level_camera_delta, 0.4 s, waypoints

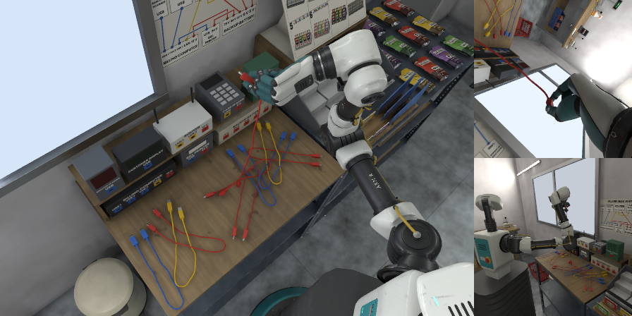R 57 566 528, -83 26 50, -42 29 -86, 1, tips 16 36 124, 16 58 126, 6 45 63, -10 43 56, -22 42 51. Base. Camera 1967, 4 86 51, 100 -5 0

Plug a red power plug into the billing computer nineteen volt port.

R514482463506493502499t501513496i502485495m500500501r500500500l501499500 B500501501
